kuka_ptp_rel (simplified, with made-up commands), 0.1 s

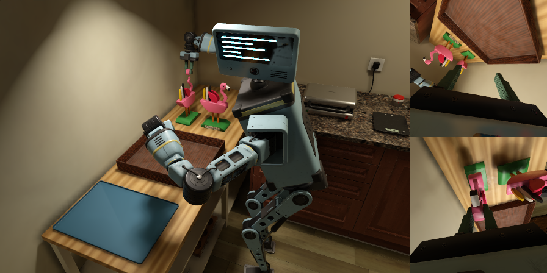R joints 137 52 -99 49 -70 103 103, 573 -494 324, 5 25 -97, -98 22 1, 22. L joints 108 60 -69 109 118 -62 -14, 499 171 298, 15 -76 -64, 88 40 -26, 77. Torso joints 427. Base. Camera 45 1178 1010, 21 -80 -56, -97 -23 -3

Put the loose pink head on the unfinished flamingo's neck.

R: PTP_REL {A1 -0.29, A2 0.31, A3 0.00, A4 0.28, A5 -0.04, A6 -0.31, A7 -0.10}
R: GRIP(0.0)
